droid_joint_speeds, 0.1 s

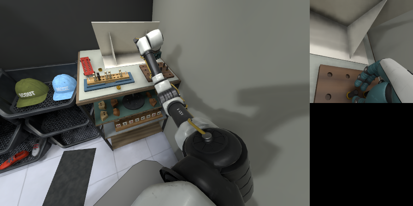R joints 56 35 74 2 -92 32, 584 -570 74, 3 -4 -100, 62 -78 5, 17, tips 15 31 124, 24 63 126, 7 62 126, -10 40 66, -22 39 59. Torso joints 244. Base. Head -46 45. Camera 110 -63 456, 40 -51 -76, -71 -70 9

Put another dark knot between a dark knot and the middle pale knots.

[-0.02, 0.00, 0.00, 0.01, 0.02, 0.01, 0.87, 0.000, 0.042, 0.000, 0.000, -0.039, 0.000, 0.000, -0.039, 0.000, 0.000, 0.000, 0.000, 0.000, 0.000, 0.000, 0.000, 0.000, 0.000, 0.00, 0.00, 0.00]
